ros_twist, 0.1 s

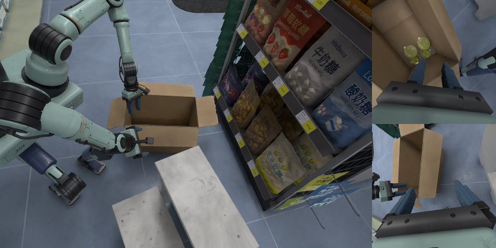R 309 167 443, 1 63 -78, 70 -56 -44, 94. L 119 363 326, 23 -20 -95, -17 -97 16, 40. Camera 620 -229 1259, -20 57 -80, 86 48 13

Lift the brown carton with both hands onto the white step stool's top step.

right_twist: {linear: {x: -0.056, y: 0.140, z: -0.102}, angular: {x: -0.51, y: -0.13, z: -0.36}}
right_gripper: {position: 0.094}
left_twist: {linear: {x: -0.008, y: 0.175, z: 0.048}, angular: {x: 0.37, y: -0.34, z: 0.41}}
left_gripper: {position: 0.080}
